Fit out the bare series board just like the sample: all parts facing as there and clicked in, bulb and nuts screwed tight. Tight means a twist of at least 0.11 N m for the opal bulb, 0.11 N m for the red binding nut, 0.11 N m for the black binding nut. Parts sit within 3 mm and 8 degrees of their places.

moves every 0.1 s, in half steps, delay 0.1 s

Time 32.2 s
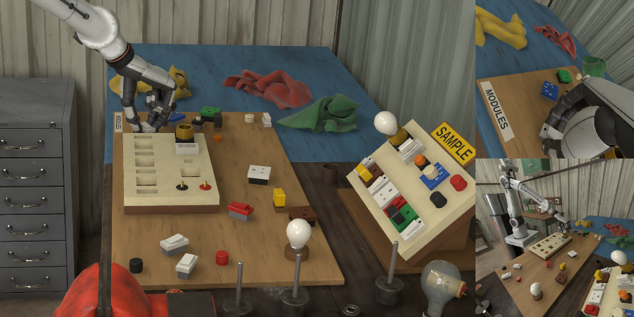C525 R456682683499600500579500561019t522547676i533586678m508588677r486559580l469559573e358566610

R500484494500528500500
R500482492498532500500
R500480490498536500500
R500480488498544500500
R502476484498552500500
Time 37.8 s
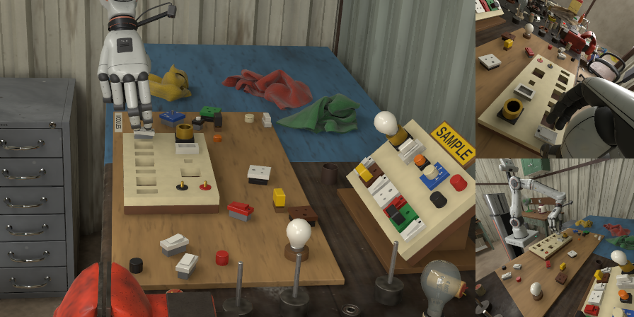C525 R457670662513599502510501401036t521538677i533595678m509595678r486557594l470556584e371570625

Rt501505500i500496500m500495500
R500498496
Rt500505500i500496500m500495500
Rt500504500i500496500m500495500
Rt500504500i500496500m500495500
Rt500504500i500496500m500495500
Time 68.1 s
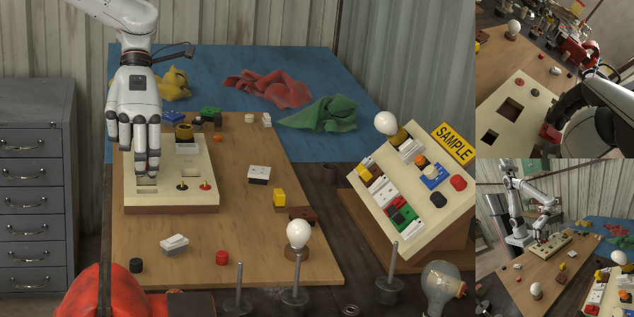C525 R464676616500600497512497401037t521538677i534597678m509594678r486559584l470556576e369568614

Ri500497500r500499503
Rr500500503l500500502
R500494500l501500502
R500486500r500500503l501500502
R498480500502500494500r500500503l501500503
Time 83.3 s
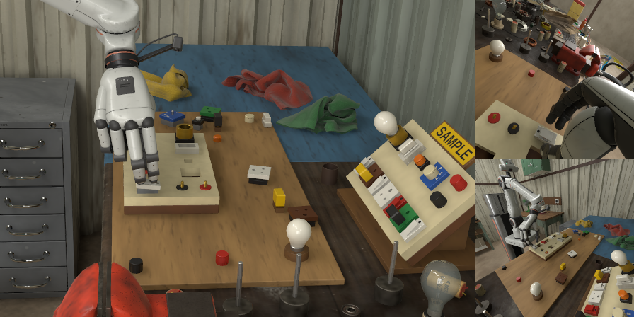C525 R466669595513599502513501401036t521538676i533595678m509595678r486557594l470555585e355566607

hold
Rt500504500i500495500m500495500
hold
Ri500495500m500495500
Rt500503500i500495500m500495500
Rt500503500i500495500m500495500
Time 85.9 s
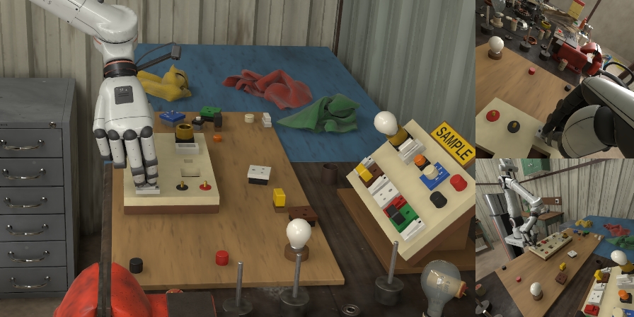C525 R466673594514599502513500401000t521560676i533571677m509571677r486558584l469558576e357566608

Rr500501497l500501497
Rr499502498
R500512504t502511496i499498499m500498498r499501500l501500500
R502492502t501493500i502513502m501513501r500500505l501498505
R516474500t500471502i503530503m501530501r500498512l502497510
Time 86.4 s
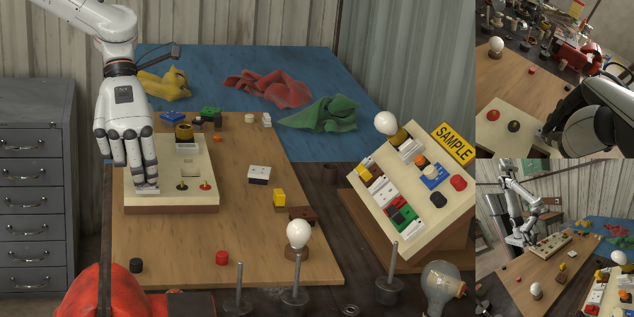C525 R466673594514599502513500401000t521560676i533573677m509572677r486559580l469559573e356566608

R538458496500498504500t500470502i502531501m500526502r500498510l501498506
R562458494t500475500i499522499m500522500r500500505l500499502
R580468494500496504500t500489499r500500503l500500502
R590476492500496504500l500499504
R598480490498496504500
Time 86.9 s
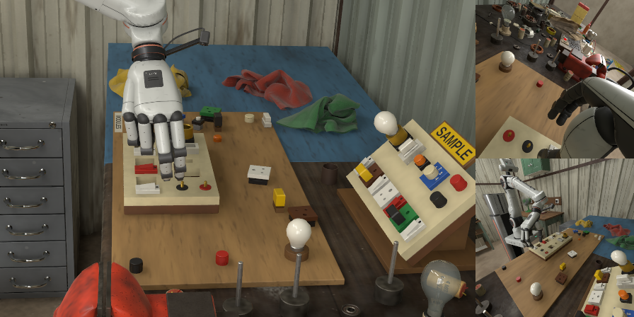C525 R481664593510599502515501401058t521527677i534607678m509607678r486558592l470556582e366567609

R598484492498496502500
R596492492498496502500
R594496492498496502500
R590498494500496502500
R584498496500496500500
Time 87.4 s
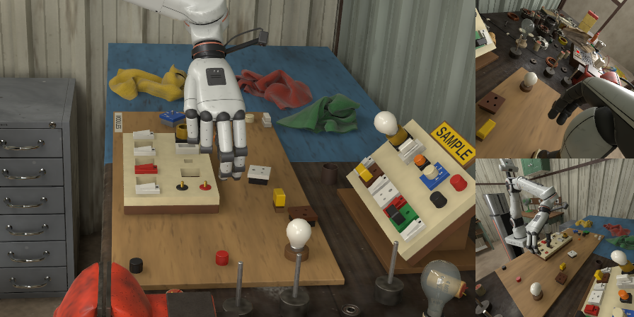C525 R507661591504600501518500402060t521526677i534607678m509607678r486557593l470555584e391575611

R582500496498496500500
R578502496498496500500
R572502494500496500500
R564502494
R560504494500496498500
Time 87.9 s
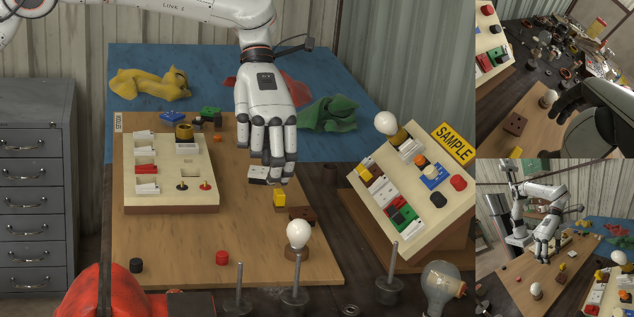C525 R528662589501600501522501402060t521526677i534607678m509607678r486557593l470555584e411588612

R554506496
R550506494500498500500
R544506494
R534508496500498500500
R520506498
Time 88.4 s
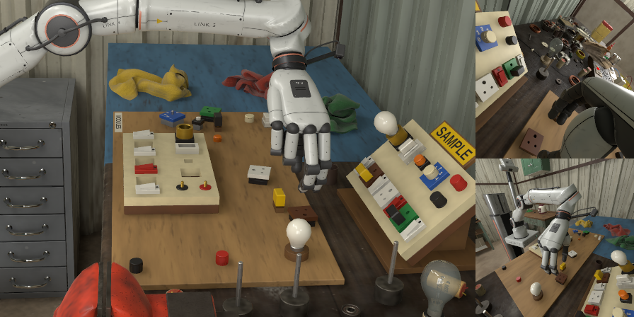C525 R542664588499600501523501403060t521526677i534607678m509607678r486557593l470555584e426605612

hold
R500498500
hold
hold
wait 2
R498496500
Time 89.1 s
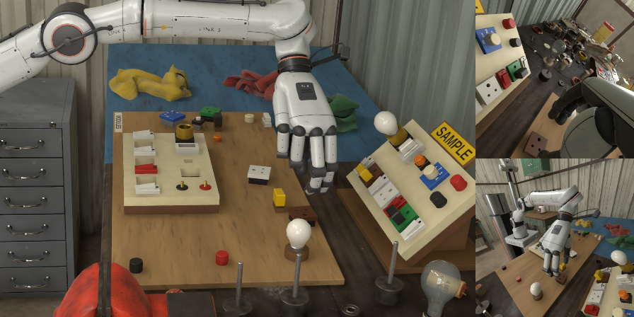C525 R544665588500600501524501403060t521526677i534607678m509607678r486557593l470555584e429609612

hold
hold
R496498500
hold
R496502500
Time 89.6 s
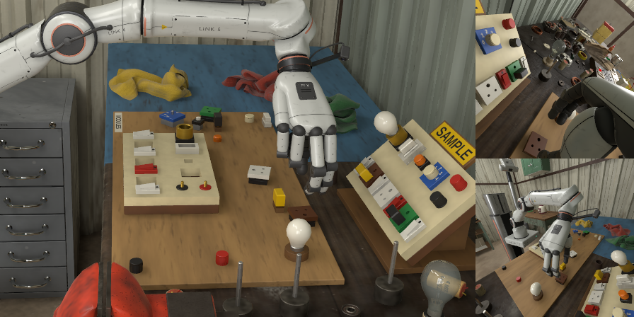C525 R544665588500600501524501403060t521526677i534607678m509607678r486557593l470555584e429609612

R496518500500498500500
R494536500500496500500
R490550502500496500500
R490556502498496498500
R494548502
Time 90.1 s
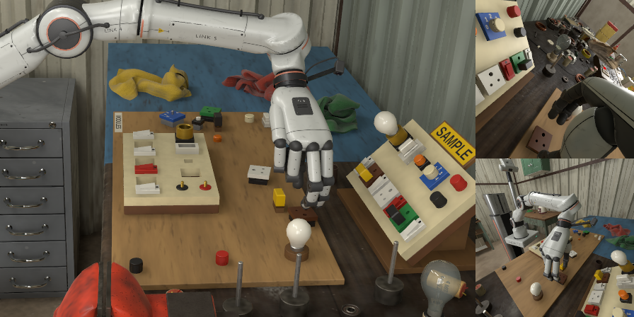C525 R543674588499600501527501404060t521526677i534607678m509607678r486557593l470555584e427606612

R496536502500498500500
R496528500
R496522500
R498512500
R498502502
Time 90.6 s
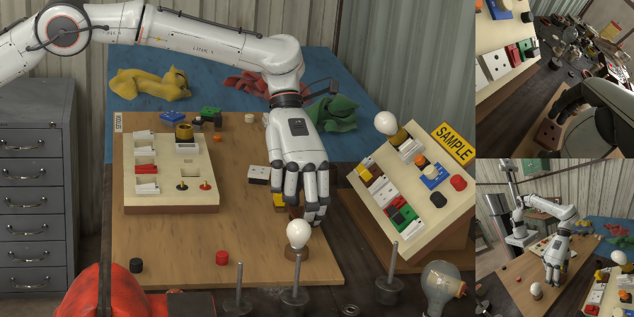C525 R542683588500600500528500404060t521526677i534607678m509607678r486557593l470555584e426605612

hold
hold
Rt500504500i500498500m500498500
R500496500t500506500i500496500m500495500
Rt500506500i500496500
Rt500504500i500496500m500496500
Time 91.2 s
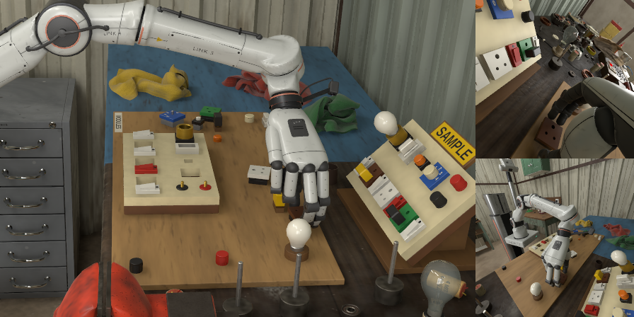C525 R543683588500600500528500404055t521529677i534605678m509605678r486557593l470555584e426605612

Rt500504500i500496500m500496500
Ri500496500m500496500
Rt500504500i500496500m500496500
Rt500499500i500496500m499500500
Rt500503499i500499500m500499500
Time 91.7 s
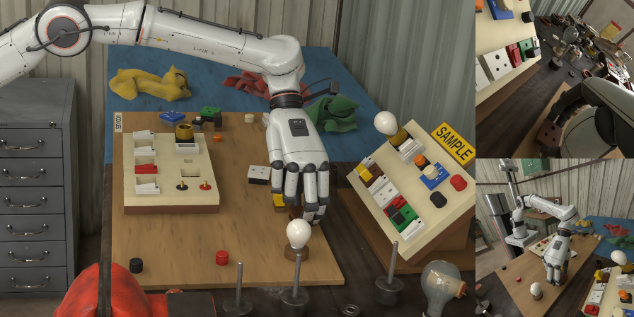C525 R543683588500600500528500404044t522534677i534599678m509599678r486557593l470555584e426605612

Rt501511498i499497499m500496499r500500497l501501498
Rt501518496i499494499m500492498r500500496l501501496
Rt501518496i499492498m499492497r500500496
Rt501518496i499490498m499490497r500500496l501501496
Rr500500496l501501497
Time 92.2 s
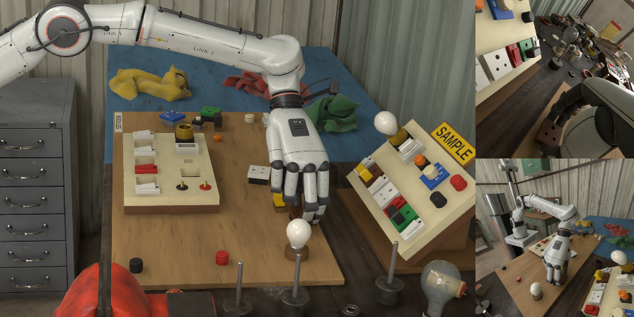C525 R543683588500600500528500404041t522536676i533599678m509599678r486557590l470556581e426605612

Rr500501496l501501497
R498496498r500501496l500501497
hold
R498498500r500501496l500501497
R498498500
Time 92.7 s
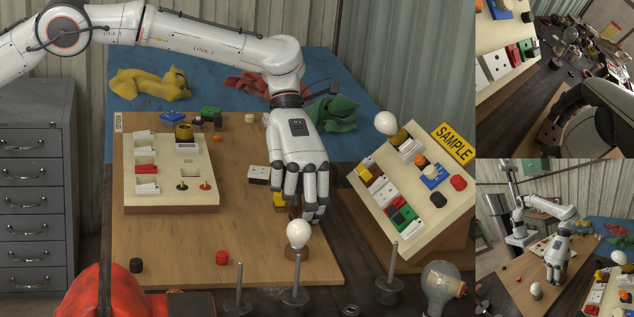C525 R543683588500600500528500404041t521536676i533598678m508598678r486558584l470558576e426605612

R498494500r499501497l500501497
R498486500
R496470500r499502498
R494454502
R482446512500490500500
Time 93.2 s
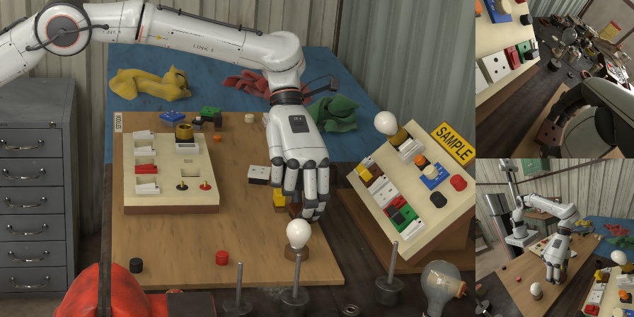C525 R542680588500600500528500404041t521536676i533598678m508598678r486559580l469559572e426605612

R470448522500480500500
R454454530500474500500
R444464536500472500500
R438470542500472500500
R434474542500470500500
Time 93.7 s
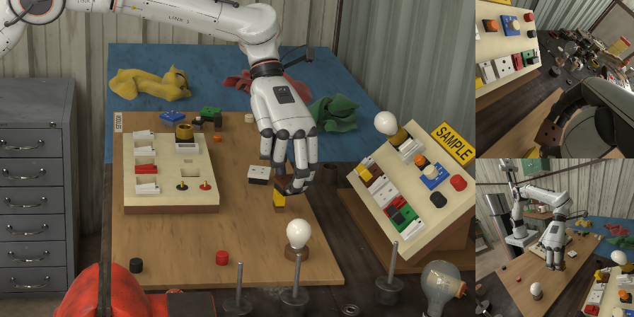C525 R533668595500600500545500411041t521536676i533598678m508598678r485560579l469560572e412589613

R428480546502468500500
R424484552502466500500
R420486558500462502500
R414486562500460502500
R410490564502460502500
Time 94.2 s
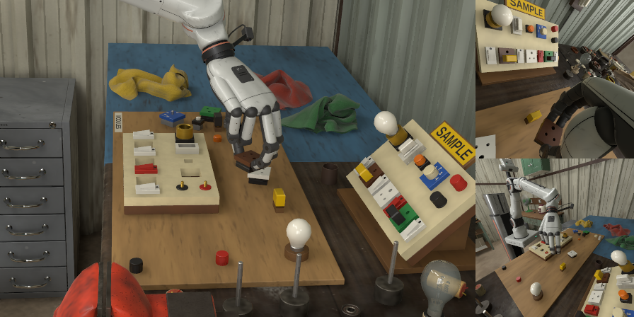C525 R514664608500600499571499430041t521536676i533598678m508598677r485560579l469560572e388573613

R410494564502458502500
R410498564502458502500
R410498564502458502500
R408502564502458502500
R408506564502458502500
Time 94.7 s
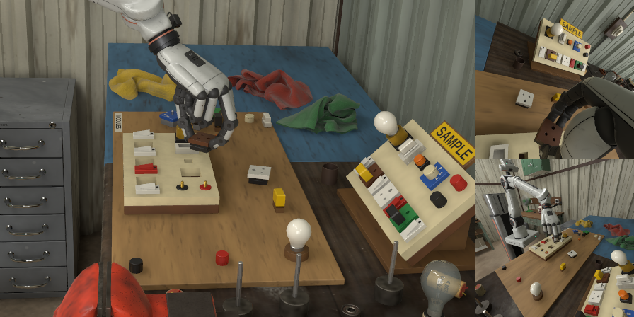C525 R490663626501600499593499463041t521536676i533598678m508598677r485560579l469560572e361566609

R410510564504458504500
R412514564504458504500
R420520558502460502500
R430524548502466502500
R450526534504476504500
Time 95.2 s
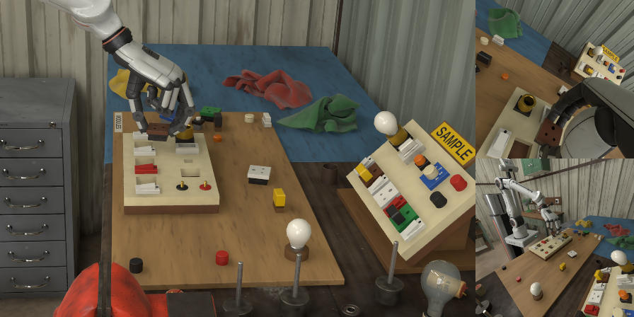C525 R466666643501600499600499502041t521536676i533598678m508598677r485560579l469560572e342567603

R474526520504486504500
R490518510502492504500
hold
hold
hold
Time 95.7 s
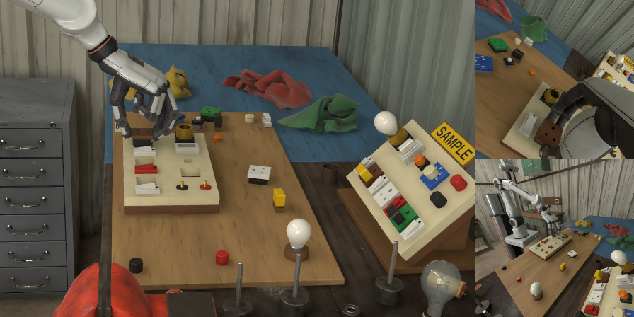C525 R458672649500600499599500515041t521536676i533598678m508598677r485560579l469560572e339567601

hold
hold
hold
R502500498
hold
hold
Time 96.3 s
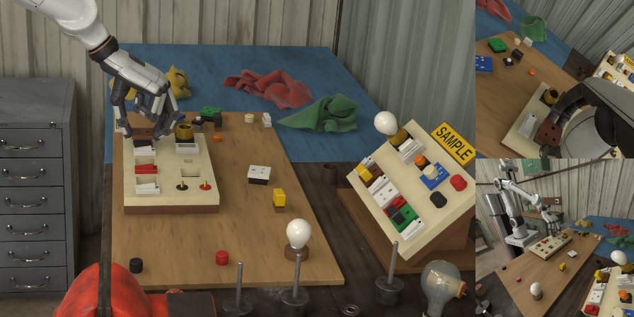C525 R458672648499600500599501515041t521536676i533598678m508598677r485560579l469560572e339567601

R500498500
hold
R500500500500500498500
R502502498502498496500
R502504498502498496500
R502506498500500496500
R500508498
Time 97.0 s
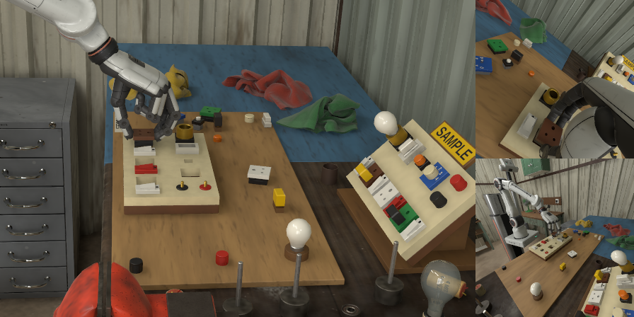C525 R459672648502600501599498516041t521536676i533598678m508598677r485560579l469560572e339567601

R498508498
R500508500
R500510500
R500508498
hold
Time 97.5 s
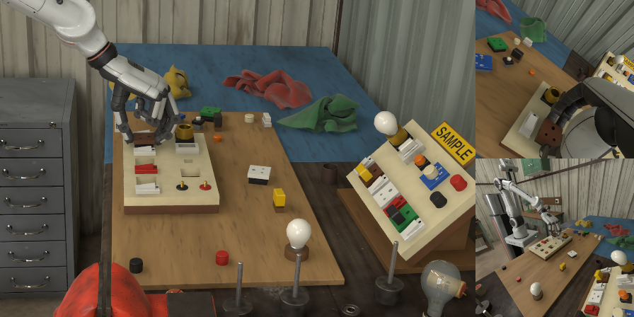C525 R459675648503600500599497516041t521536676i533598678m508598677r485560579l469560572e340567601

hold
hold
Rt500509498i500496499m500496499
Rt499500500i500499500m500499500
Rt500499500i500501500m500501500
R500500500t500499500i500502500m500502500
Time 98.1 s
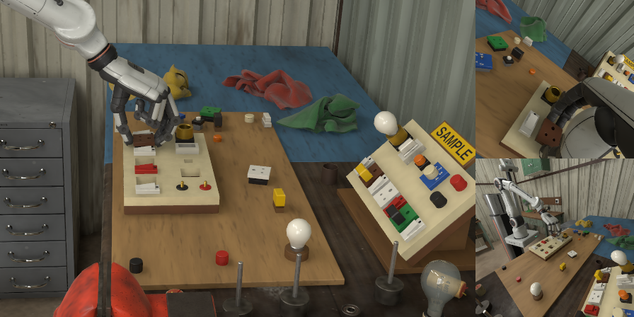C525 R459675648503600500599497516043t521534677i534598678m508598678r485560579l469560572e340567602

Rt500499500i500503500m500502500
Rt500498500i500503500m500503500
Rt500491500i500507500m500507500r500500504l501498504
Rt500493500i500505500r500498505l500498504
Rr500497510l501497508
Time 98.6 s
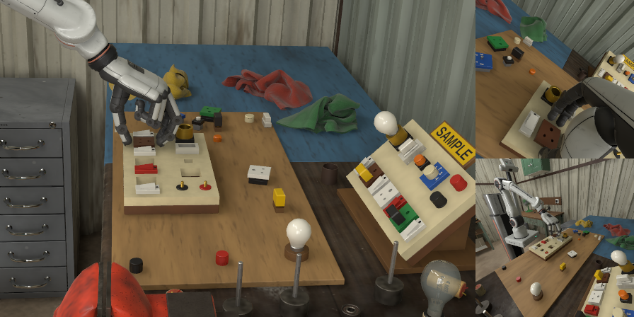C525 R459675648503600500599497516055t521528677i534605678m509605678r486560582l469558574e340567602

Ri500501500l500499505
Rr500500505l500500504
Rr500500503l500500502
Rr500500503l501500502
R500498498l501500502
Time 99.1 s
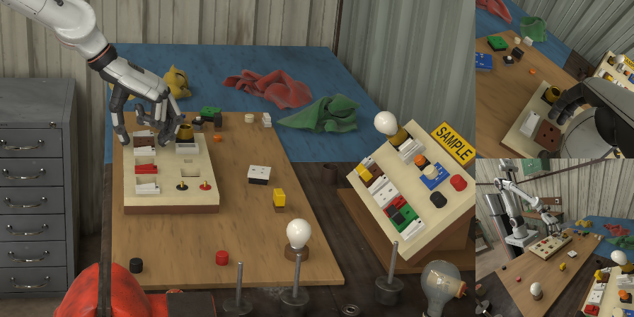C525 R459675648503600500599497516060t521526677i534607678m509607678r486557591l469556582e340567602

R500494498r500500502l501500502
R498488500
R498482502500498502500l501499501
R500482502500498506500
R502486502
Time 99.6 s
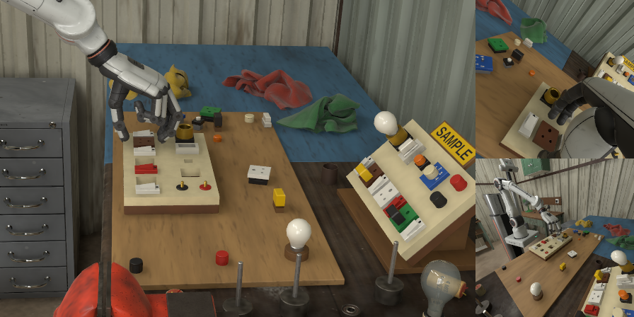C525 R459673649502600500599498517060t521526677i534607678m509607678r486557594l470556584e339567601

R500494502
hold
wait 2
R500500498t500506500i500494500m500494500
R500502498t500511500i500489500m500489500
R500504498t500512500i500488500m500488500
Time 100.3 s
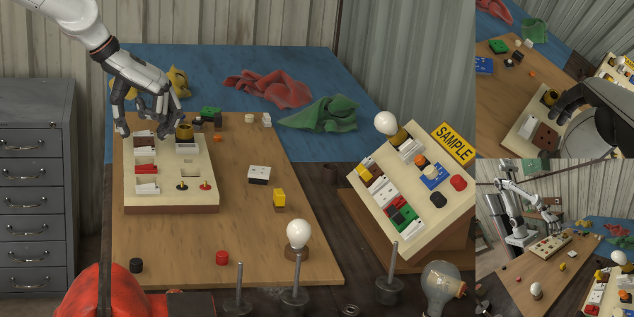C525 R459672649500600500599500517053t521529677i534603678m509604678r486557594l470555584e339567601

R498506500t500511500i500488500m500488500
R498508500t500510500i500488500m500488500
R500508500t500510500i500495500m500495500
R502508498t500503500i500494500m500494500
R500508498t500504500
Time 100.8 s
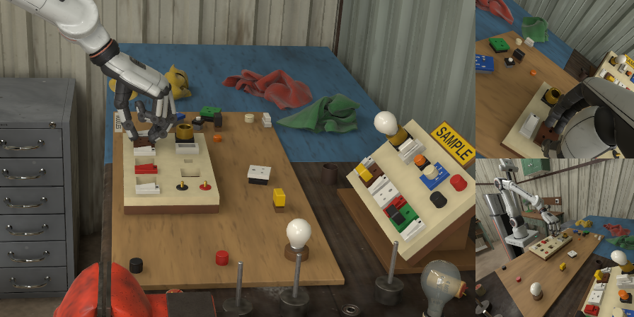C525 R459673649500600500599500517019t521546677i534587678m509587678r486557594l470555584e340567602

R498512498t500503499i500498499m500498499r500500499
R498516498t501511497i499496498m500497498r500500496l500501497
R498516498t501507498i499498499m500499499
Rt501505499r500500496l500500496
Rm500501500r500501497l500500498
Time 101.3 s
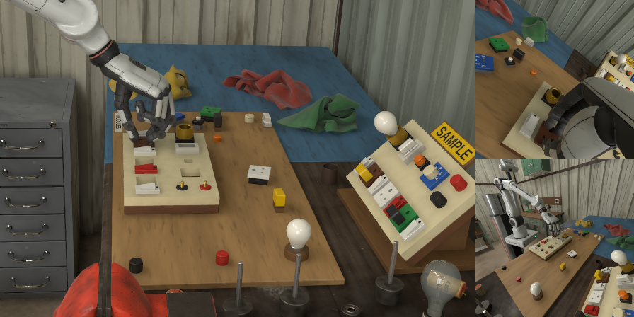C525 R459674649500600500599500516015t521547676i533583677m509583677r486557590l470556581e341567602

Rt501505499
R500512498i500501500m500501500
R504494496500502500500t501499499i501506501m500506501r500500501l501500501
R512476494t501487500i501516501m500516501r500500503l501500502
R532462490500504500500t500479501i500522501m500521501l501499504
R548462486500508500500t500482500i500517500m500517500r500500503
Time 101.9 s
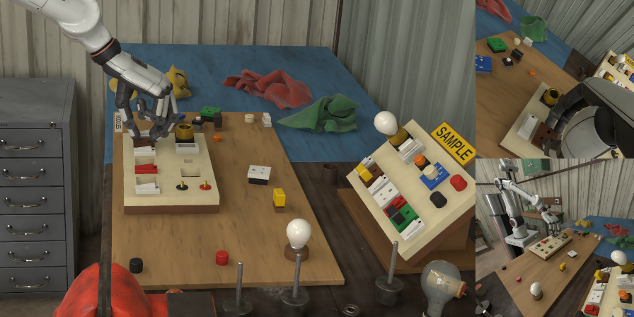C525 R460672649500600500599500516025t521544676i534590678m509591678r486558590l470556581e340567602

R564468484500510500500t500490500r500500503
R578472480500510500500r500499502l500500501
R588478476498510500500l500500501
R594482474498512498500
R596488474500512498500
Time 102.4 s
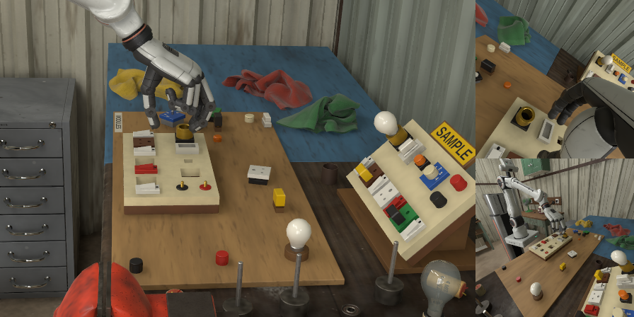C525 R479663644499600500600501507061t521525677i534607678m509608678r486557594l470555584e353566607

R598492474500512496500
R598496474500512496500
R596500474498512496500
R596502474498514496500
R592506476500512496500
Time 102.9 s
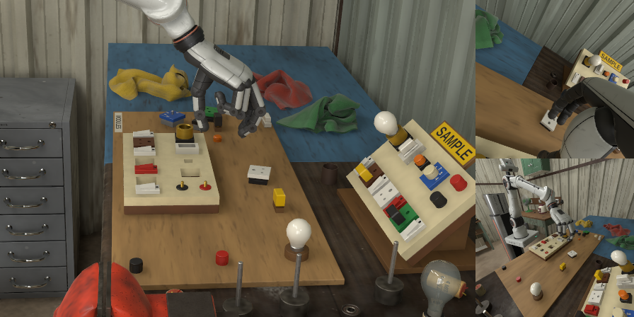C525 R505662637498600500600502496061t521525677i534607678m509608678r486557594l470555585e376569612

R574510480500510496500
R556514484500508496500
R530510492
hold
hold
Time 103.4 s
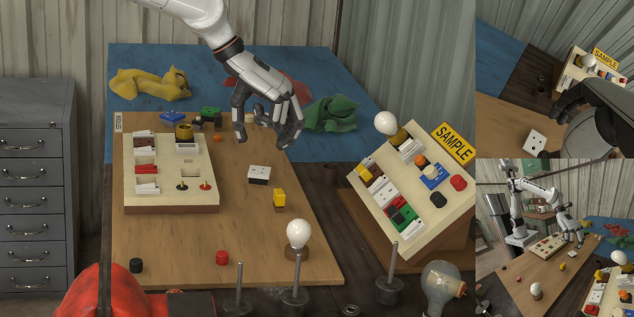C525 R523665632498600501599502488061t521525677i534607678m509608678r486557594l470555585e392575614

hold
hold
hold
R498496500
R496496500
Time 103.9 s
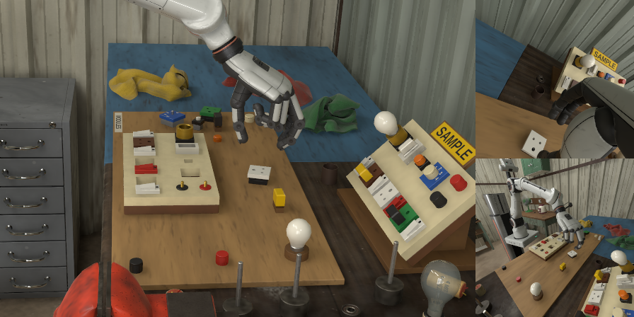C525 R523665632500600500599500488061t521525677i534607678m509608678r486557594l470555585e391575614

hold
hold
hold
R498522500
R498544500
R498556500
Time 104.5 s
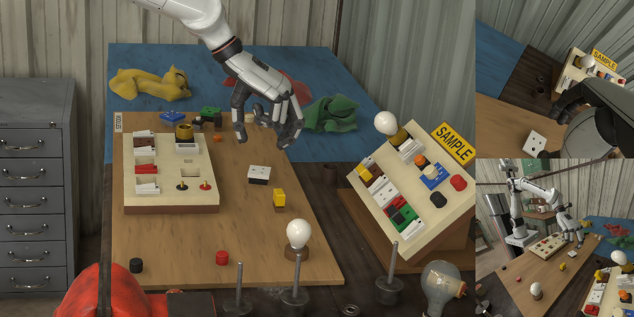C525 R523666633500600500599500488061t521525677i534607678m509608678r486557594l470555585e391575614

R498552500500502500500
R496546500
R498534500
R498526498
R498524498
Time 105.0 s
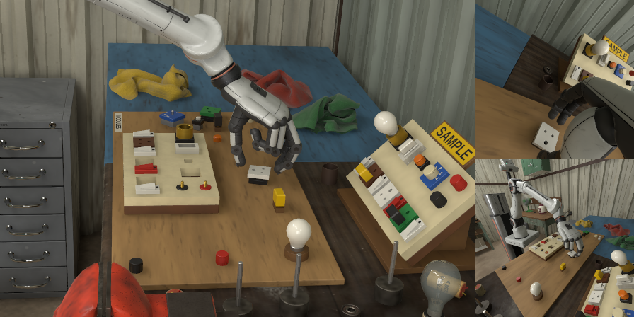C525 R523680633499600500599501487061t521525677i534607678m509608678r486557594l470555585e395577615

R498512500
R498502500
hold
hold
Rt500505500i500495500m500496500
hold
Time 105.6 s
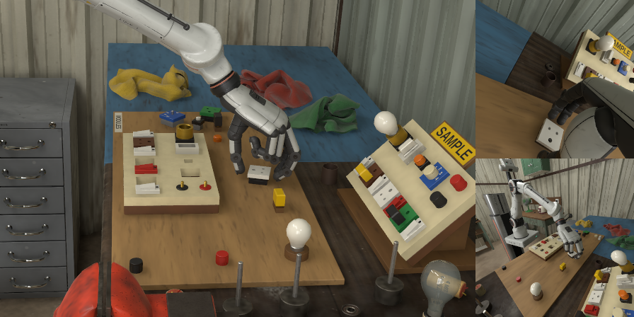C525 R523683633499600500599501487060t521525677i534607678m509608678r486557594l470555585e396578615

Rt500505500i500496500m500496500
Rt500504500i500496500m500496500
Rt500504500i500496500m500496500
Rt500504500i500496500m500496500
Rt500504500i500496500m500496500
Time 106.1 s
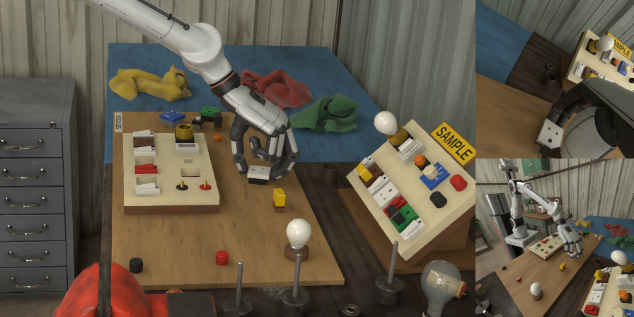C525 R523683633499600500599501487045t522533677i534599678m509600678r486557594l470555585e396578615

Rt500499500i500501500m500496500
Rt500503500i500499500m500499500
Rt500510498i499496499m500497499r500500497l500501498
Rt501518496i499492498m500494498r500500496l501500496
Rt501519495i499491498m500492497r500500496l501501496
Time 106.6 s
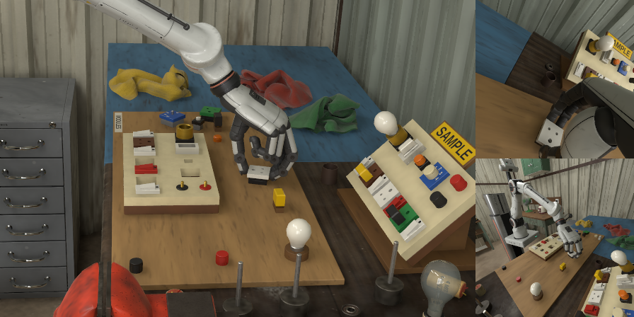C525 R523683633499600500599501487042t521535677i534598678m509598678r486557592l470556583e396578615

Rt501519496i499490498m500491497r500500496l501501496
Rr500500496l501501496
R498496498r500501496
R498492498r500501496l500501497
R494480500500512500500t502518496r500501496l500501497
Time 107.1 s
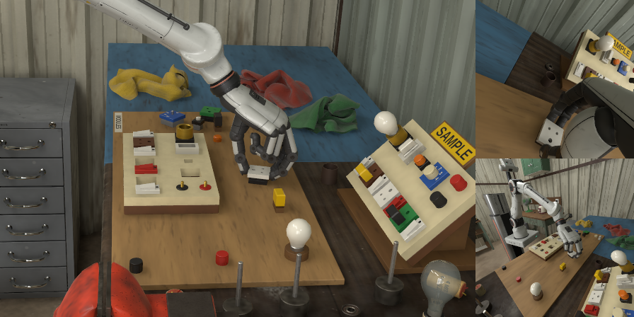C525 R523683632499600500599501487041t521536677i534597678m509598678r486557585l470557577e396578615

R486466500500534500500
R474456498500554500500r499501497l500501497
R460454494498570500500
R452458494498578500500
R444462496498580502500r500502499l500501499
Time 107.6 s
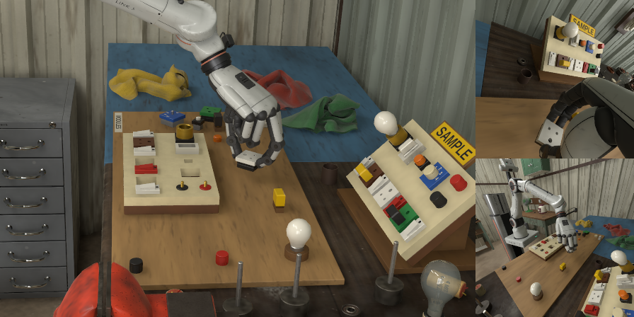C525 R516674632500600501584500445041t521536677i534597678m509598678r486558581l469559573e392576617

R438470496496582504500
R436476494496582504500
R434484494498582504500r499502499
R432486494500582504500
R432490492500582504500
